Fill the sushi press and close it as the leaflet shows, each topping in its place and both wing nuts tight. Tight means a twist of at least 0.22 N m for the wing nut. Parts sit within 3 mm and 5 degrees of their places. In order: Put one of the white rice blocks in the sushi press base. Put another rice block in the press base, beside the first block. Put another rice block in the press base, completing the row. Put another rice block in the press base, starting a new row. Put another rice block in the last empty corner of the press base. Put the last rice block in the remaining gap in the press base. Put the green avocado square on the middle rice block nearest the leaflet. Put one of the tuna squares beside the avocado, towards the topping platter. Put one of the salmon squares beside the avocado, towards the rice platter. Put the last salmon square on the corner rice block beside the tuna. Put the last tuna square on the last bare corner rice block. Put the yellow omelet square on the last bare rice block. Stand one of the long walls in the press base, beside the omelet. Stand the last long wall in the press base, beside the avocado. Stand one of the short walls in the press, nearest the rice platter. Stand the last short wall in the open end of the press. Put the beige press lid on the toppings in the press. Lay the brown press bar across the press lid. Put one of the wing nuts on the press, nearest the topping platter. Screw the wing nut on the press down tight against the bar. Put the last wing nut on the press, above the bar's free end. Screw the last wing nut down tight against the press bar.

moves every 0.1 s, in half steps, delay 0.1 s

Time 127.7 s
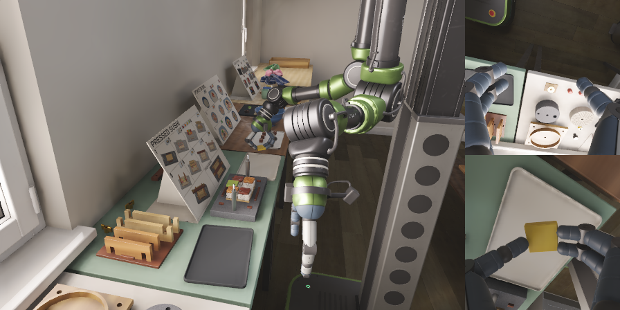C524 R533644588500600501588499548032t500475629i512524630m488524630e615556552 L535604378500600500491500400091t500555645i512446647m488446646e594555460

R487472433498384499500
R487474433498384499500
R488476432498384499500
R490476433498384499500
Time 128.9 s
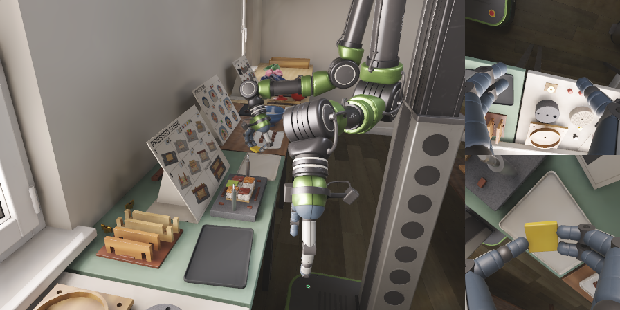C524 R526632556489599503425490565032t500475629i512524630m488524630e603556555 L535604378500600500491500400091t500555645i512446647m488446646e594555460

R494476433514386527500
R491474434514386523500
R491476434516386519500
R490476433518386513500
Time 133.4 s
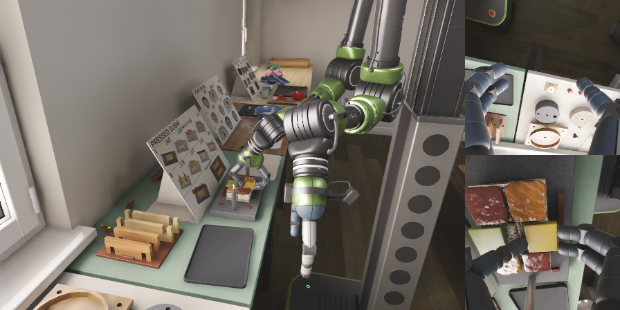C524 R517646508500600500597500477034t500473629i512525630m488525630e600555547 L535604378500600500491500400091t500555645i512446647m488446646e594555460

Rt500497500i500505500m500504500
Rt500496500i500505500m500505500
hold
hold
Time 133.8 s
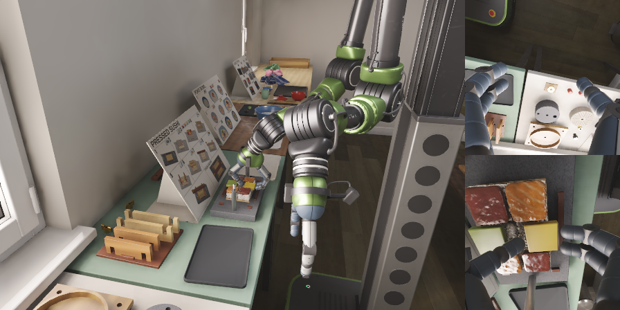C524 R517646508500600500597500477043t500469629i512530630m488530630e600555547 L535604378500600500491500400091t500555645i512446647m488446646e594555460

Rt500499500
hold
R503494502
R503482502
R503472502
R502468501
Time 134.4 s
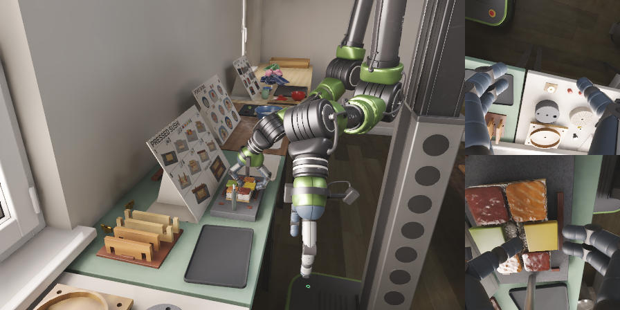C524 R517645508500600500597500477045t500469629i512531630m488531630e601555548 L535604378500600500491500400091t500555645i512446647m488446646e594555460

R502474501
hold
hold
hold
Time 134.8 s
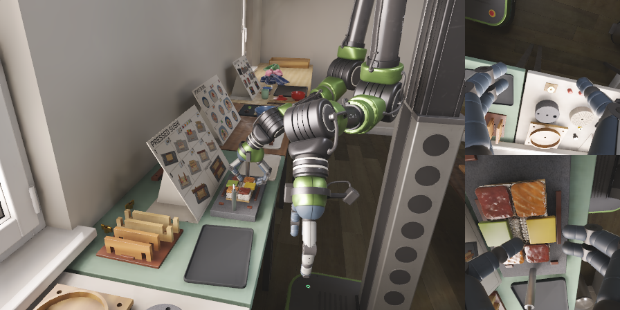C524 R517641508500600500597500477045t500469629i512531630m488531630e602555548 L535604378500600500491500400091t500555645i512446647m488446646e594555460

hold
R502492501t500495505i500504505m500504505
R502486501t500487516i500513516m500513516
R499488502t500482515i500519515m500519515
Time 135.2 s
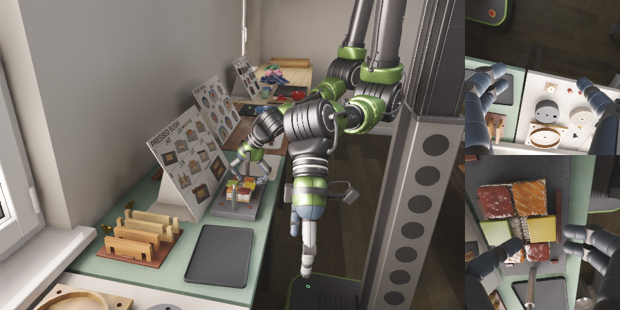C524 R517640508500600500597500477056t500463635i512536637m488536637e602555549 L535604378500600500491500400091t500555645i512446647m488446646e594555460

R495492504t500476510i500520509m500520509
R492496505t500479503i500517503m500517503
R490498505i500514501m500514501
R490498505t500493500
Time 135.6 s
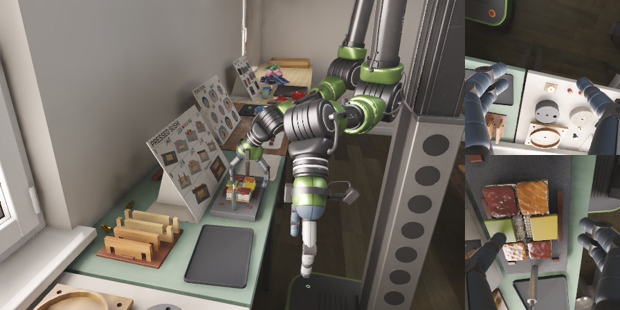C524 R516639508500600500597500477105t500438645i512559647m488559647e602555548 L535604378500600500491500400091t500555645i512446647m488446646e594555460

R490498505
R491498506
R491498506
R491500506
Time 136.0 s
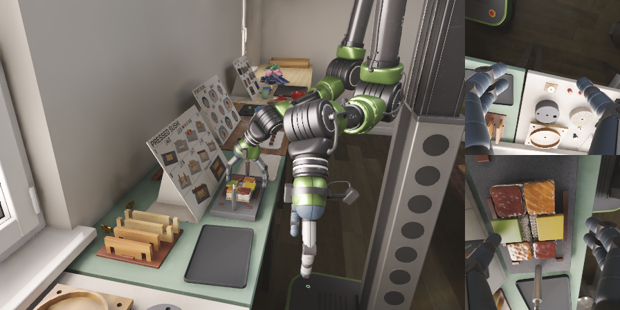C524 R514639509500600500597500477111t500435645i512563647m488563647e601555548 L535604378500600500491500400091t500555645i512446647m488446646e594555460

R491500504
R491500504
R490498505
R490498505
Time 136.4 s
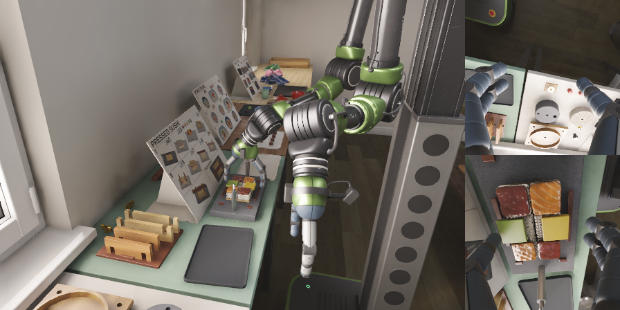C524 R512639510500600500597500477111t500435645i512563647m488563647e599555547 L535604378500600500491500400091t500555645i512446647m488446646e594555460

R490498505
R490498505
R491500506
R495506504
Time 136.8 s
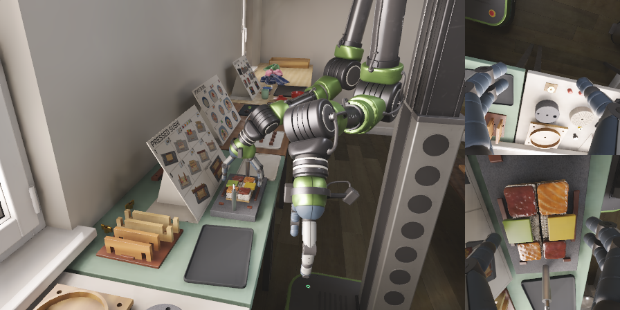C524 R510639510500600500597500477111t500435645i512563647m488563647e598555547 L535604378500600500491500400091t500555645i512446647m488446646e594555460

R499514502
R502520501
R502520501
R502516501
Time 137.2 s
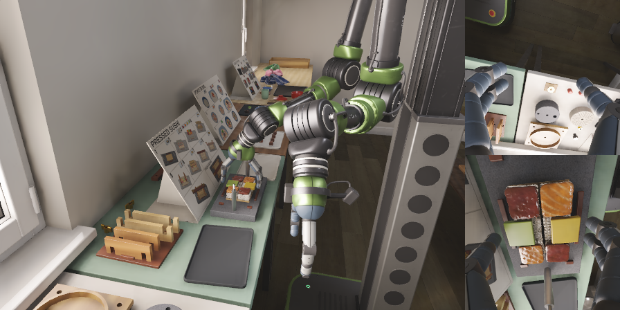C524 R510642511500600500597500477111t500435645i512563647m488563647e597554546 L535604378500600500491500400091t500555645i512446647m488446646e594555460

R502508501
hold
hold
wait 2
Rt500505500i500496500m500497500
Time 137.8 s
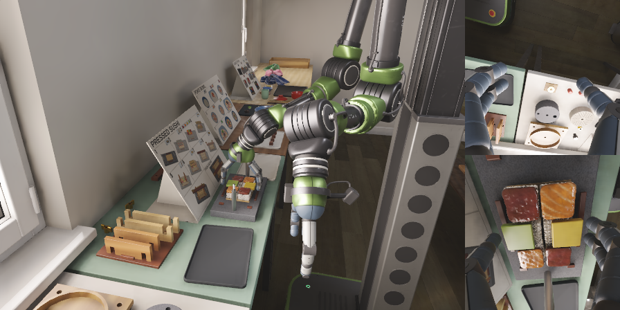C524 R510643511500600500597500477111t500435645i512563647m488563647e596554546 L535604378500600500491500400091t500555645i512446647m488446646e594555460

Rt500512500i500488500m500489500
Rt500512500
Rt500511500i500489500m500489500
Rt500505500i500495500m500496500
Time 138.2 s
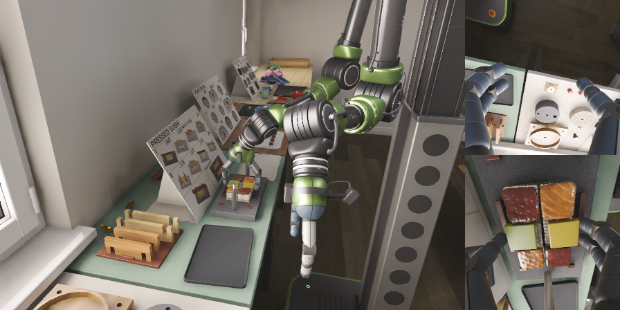C524 R510643511500600500597500477088t500447645i512552647m488553647e596554546 L535604378500600500491500400091t500555645i512446647m488446646e594555460

Rt500504500i500496500m500496500
Rt500503500m500499500
Rt500506500i500496500m500496500
Rt500502500i500499500m500499500
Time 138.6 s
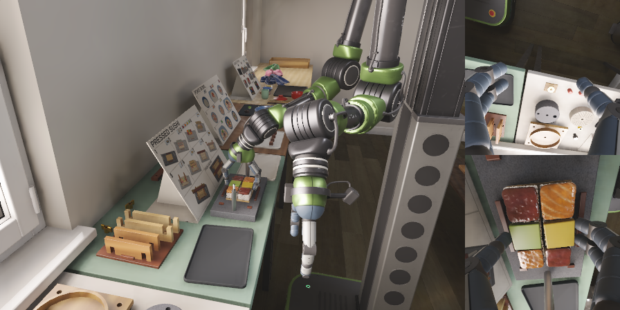C524 R510643511500600500597500477080t500452645i512548647m488550647e596554546 L535604378500600500491500400091t500555645i512446647m488446646e594555460

Rt500499500m500498500
hold
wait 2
Rt500496500i500504500m500504500 L502520501t500495500i500503500m500505500
Rt500494500i500507500m500506500 L502546501t500487500i500511500m500513500
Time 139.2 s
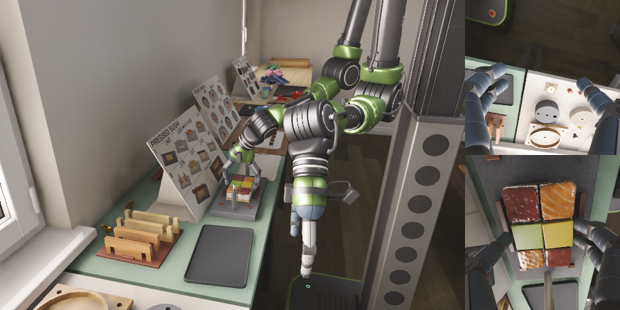C524 R510643511500600500597500477079t500451645i512548647m488548647e596554546 L535604377500600500491500400091t500555645i512446647m488446646e594555460

Rt500494500i500506500 L502580501i500511500
R502496501 L503606502t500488500i500511500m500513500
R502484501 L503620502t500488500i500512500m500512500
R504470505500502500500 L503620502t500488500i500512500m500512500
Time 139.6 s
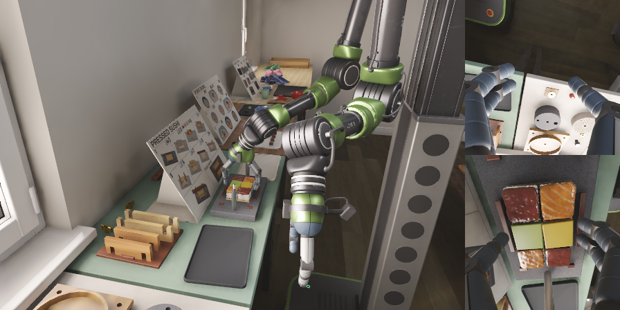C524 R510643511500600500597500477091t500445645i512554647m488554647e596554546 L535617377500600501491501400064t500541645i512458647m488461646e593555459

R515454521498508499500 L503602502t500488500i500512500m500512500
R529440544497514498500 L503578502t500488500i500512500m500512500
R550422575494524499500 L503546502t500490500i500512500m500511500
R566404599494534499500 Lt500497499i500503499m500502499
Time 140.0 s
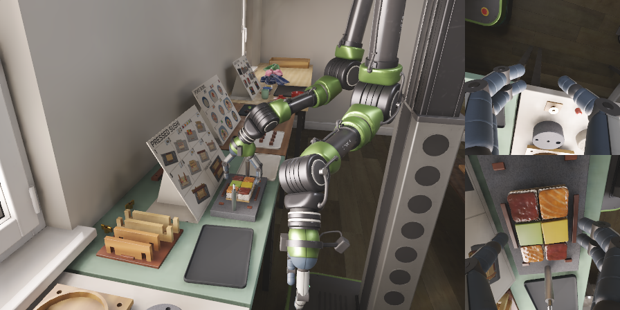C524 R512636514501600499596499472092t500445645i512554647m488554647e604556551 L535633377500600501491501400035t500526645i512473647m488475646e592555457

R583400621495550497500 L502506504t500498500i500503500m500502500
R594404635498564496500 Lt500498500i500502500m500501500
R603420645503580495500 L502500501t500494499i500505499m500504500
R609436651507592493500 Lt500499500i500501500m500500501
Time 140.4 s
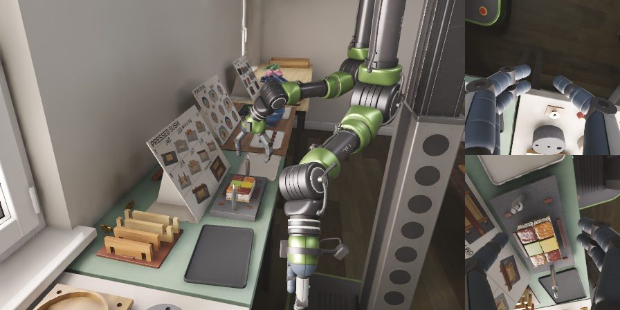C524 R524621533501600495585497447092t500445645i512554647m488554647e621555558 L535635378500600500491500400027t500522645i512477647m488478646e592555457

R612448655511602490500 Lt500497499i500503499m500503499
R612456658511606490500 Lt500501500i500501500m500501500
R610462661509602489500 Lt500498500i500502500m500502500
R607466666507592488500 Lt500495499i500503499m500504499
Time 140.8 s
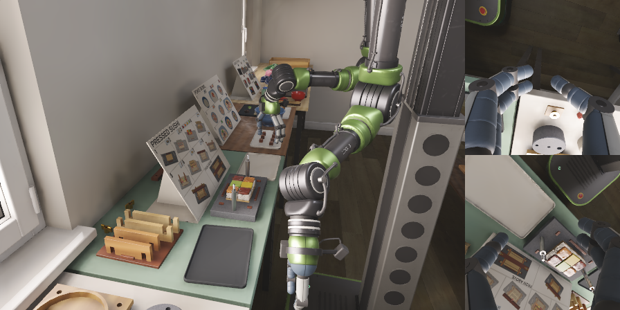C524 R541612558504600498545496411092t500445645i512554647m488554647e633553557 L535635378500600500491500400023t500520645i512480646m488480646e592555457

R601470669506578490500 Lt500501501i500500501m500500501
R596472673502564492500
R592476676501554494500 Lt500504501i500499501m500498501
R591478677500548496500 Lm500499500
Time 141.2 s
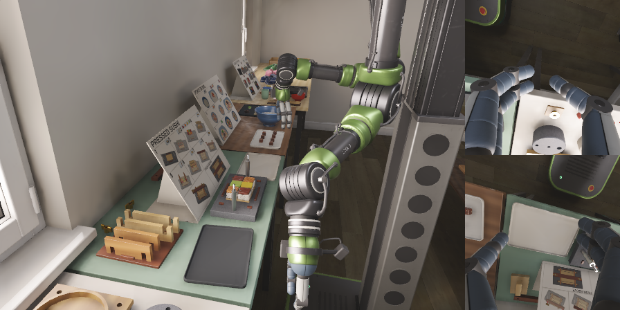C524 R556607585507600496505496400092t500445645i512554647m488554647e636552546 L535635378500600500491500400022t500520645i512480647m488481647e592555457

R596478676502544497500
R604482671503542499500
R623486659506538501500
R638492645509534505500
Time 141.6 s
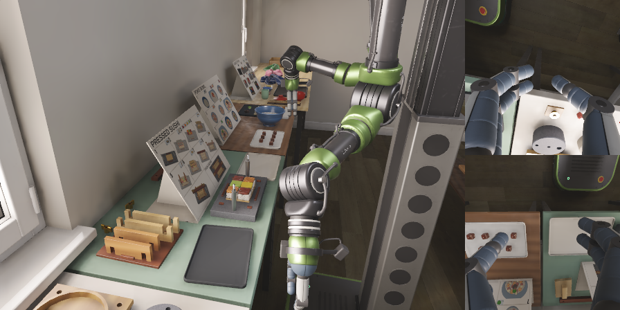C524 R571604612506600493480495402092t500445645i512554647m488554647e626554540 L535635378500600500491500400024t500521645i512480647m488480647e592555457

R650496627510530506500
R651500609512528507500
R632500587511522505500
R603500565510516504500
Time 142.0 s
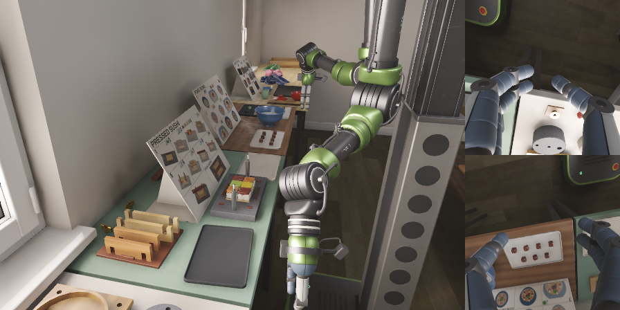C524 R593604632501600496465497407092t500445645i512554647m488554647e617554538 L535635378500600500491500400024t500521645i512480647m488480647e592555457

R567500541
R536502522504506500500
hold
hold
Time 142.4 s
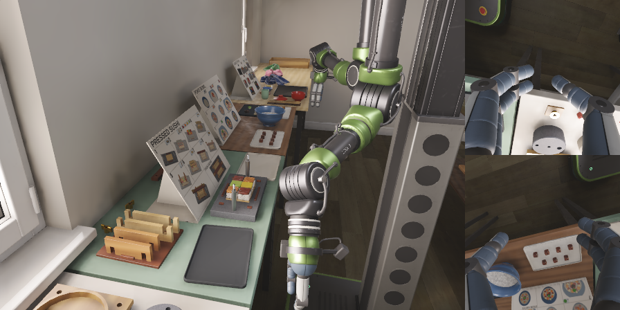C524 R603604639499600499460499409092t500445645i512554647m488554647e615555539 L535635378500600500491500400024t500521645i512480647m488480647e592555457

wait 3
R500498500
hold
Re499512502 Le503510502
Re499518502 L503498499e504518505
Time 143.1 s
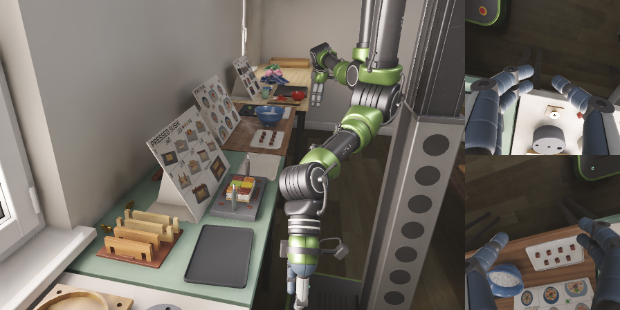C524 R603604639500600500459500409092t500445645i512554647m488554647e615555539 L535635378500600500491500400024t500521645i512480647m488480647e592555457

Re501526503 Le504524505
Re500528504 Le506528506
R502498501e500534504 L500498500e506532506
Re499538506 Le506536506
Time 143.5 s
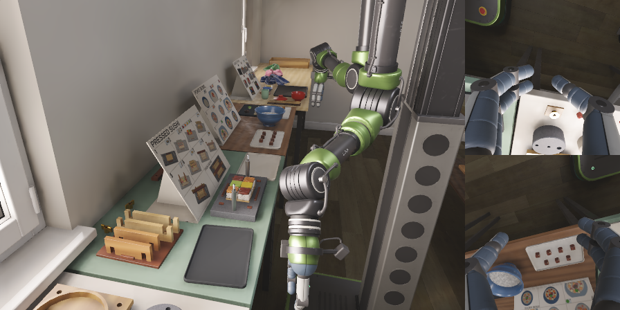C524 R603604639500600500459500409092t500445645i512554647m488554647e615559540 L535635378500600500491500400024t500521645i512480647m488480647e592560458

Re498542508 Le506540506
Re499546509 Le506544506
Re498550511 Le506548506
Re497554512 Le504552505
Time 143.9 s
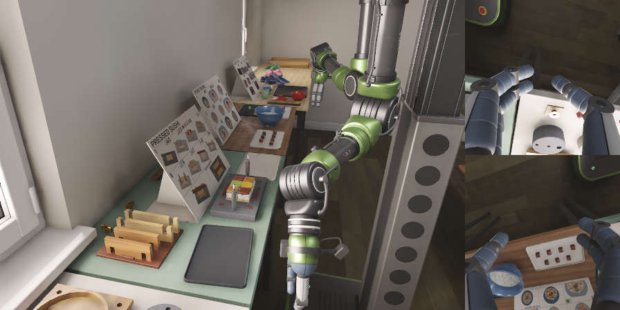C524 R603604639500600500459500409092t500445645i512554647m488554647e614566541 L535635378500600500491500400024t500521645i512480647m488480647e593566459

Re497556517 Le504554505
Re496558518 Le503556502
Re496560521 Le502556501
Re495560523 Le502556501
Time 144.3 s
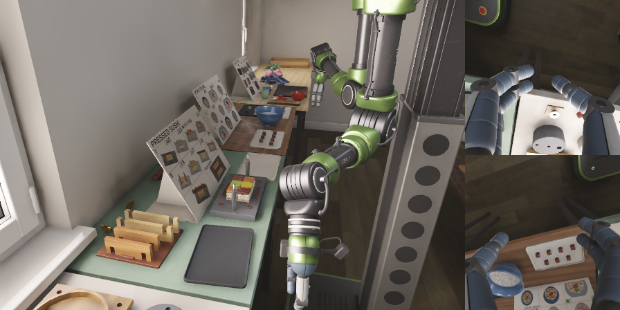C524 R603604639500600500459500409092t500445645i512554647m488554647e614575543 L535635378500600500491500400024t500521645i512480647m488480647e594575460

Re495560523 Le500556500
Re494558525 Le498556499
Re495558527 Le499556497
Re494558529 Le498556496
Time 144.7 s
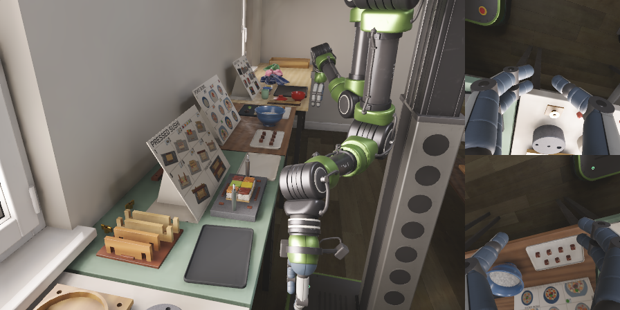C524 R603604639500600500459500409092t500445645i512554647m488554647e613585547 L535635378500600500491500400024t500521645i512480647m488480647e594584460

Re493558531 Le496556495
Re494558534 Le494558494
Re493558535 Le494558491
Re493558538 Le494558491
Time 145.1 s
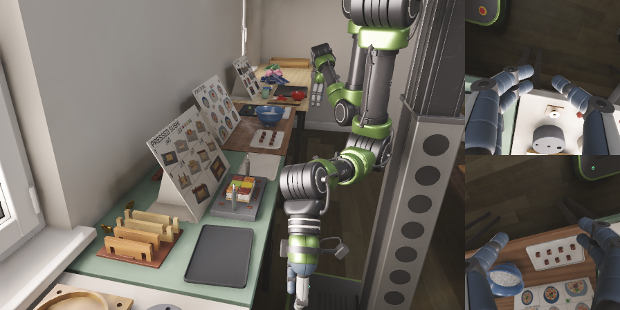C524 R603604639500600500459500409092t500445645i512554647m488554647e612594552 L535635378500600500491500400024t500521645i512480647m488480647e593593459

Re492556540 Le492558490
Re491556541 Le490558489
Re490554543 Le490558489
Re491548541 Le490552489
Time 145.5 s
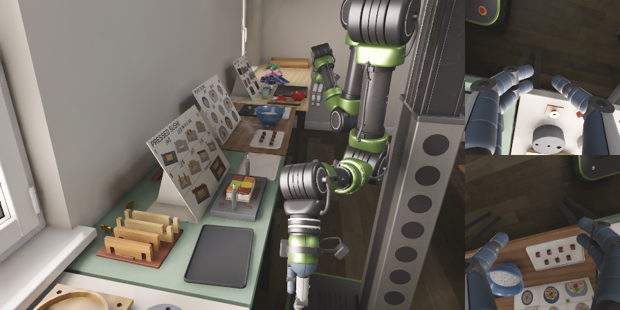C524 R603604639500600500459500409092t500445645i512554647m488554647e610603558 L535635378500600500491500400024t500521645i512480647m488480647e592602457

Re493540535 Le490544489
Re494532529 Le492536490
R501502498e495524523 L503502499e494528491
Re496520518 Le496522495
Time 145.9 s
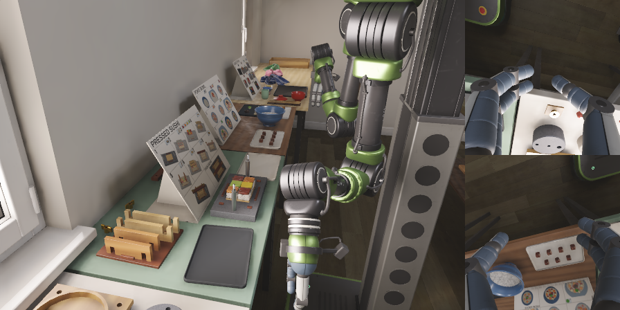C524 R603603639500600500459500409092t500445645i512554647m488554647e609608563 L535634378500600500491500400024t500521645i512480647m488480647e590608456

hold
hold
hold
hold
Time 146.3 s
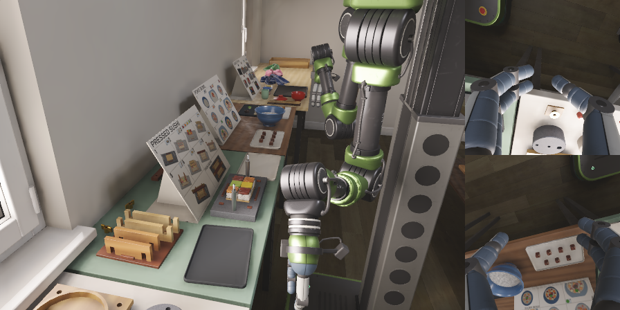C524 R603604639500600500459500409092t500445645i512554647m488554647e609610565 L535635378500600500491500400024t500521645i512480647m488480647e590610455

L483502520500482500500
L461500544499462502500
L437500576495434516500
L419500598492414533500
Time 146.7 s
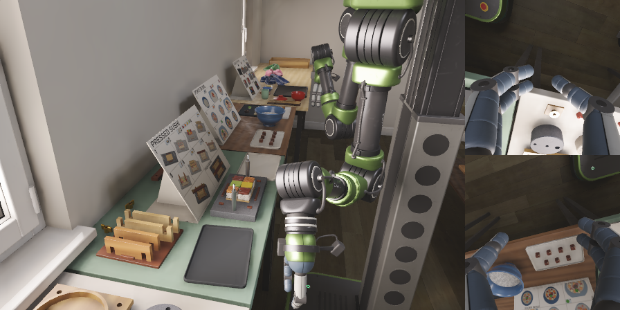C524 R603604639500600500459500409092t500445645i512554647m488554647e609610565 L532635382499600500503500400024t500521645i512480647m488480647e591610454

L411500612496404549500
L407500614503400560500
L404502610515402568500
L400502606527404571500
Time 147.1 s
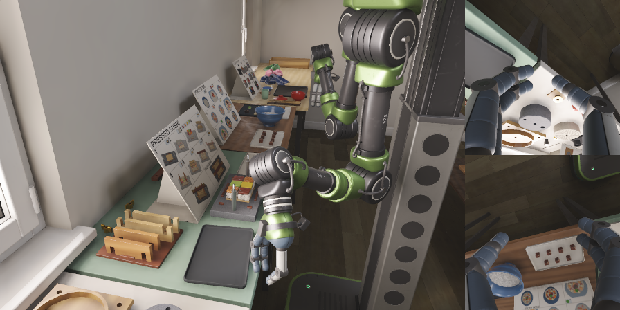C524 R603604639500600500459500409092t500445645i512554647m488554647e609610565 L516635399475597492551506414024t500521645i512480647m488480647e595610453

L395502600537406570500
L389502597547410569500
L380502593556412562500
L371502592565414554500
